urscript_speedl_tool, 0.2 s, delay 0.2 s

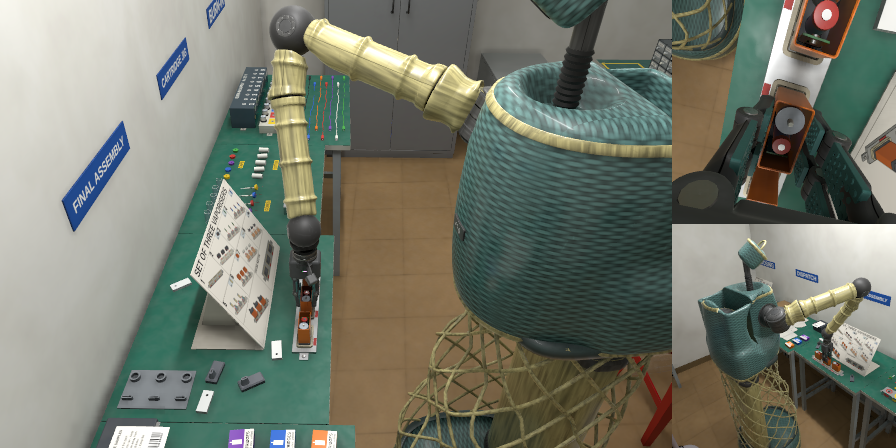R -79 1040 1053, 0 100 0, -100 0 1, 29. Base. Camera 1104, 0 60 80, 100 0 0

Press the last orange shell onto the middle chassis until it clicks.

speedl(in_tool([-0.001, 0.000, -0.011, 0.00, 0.00, 0.00]), a=5)
rq_move(158)
set_base([0.000, 0.000, 0.00])
